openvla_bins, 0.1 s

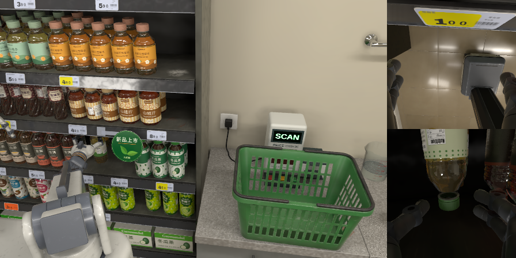R -455 36 1390, 2 -52 86, -100 0 2, 59, tips 0 -38 145, 12 37 146, -12 37 146. L -810 19 1287, 1 86 52, 99 7 -13, 126, tips 0 75 145, 12 -74 147, -12 -74 147. Camera 915, -1 -86 -52

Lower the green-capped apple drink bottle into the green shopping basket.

129 123 136 132 122 127 107 128 124 128 128 131 128 128 131 128 128 128 128 128 128 128 255 128 128 128 128 128 128 128 128 128
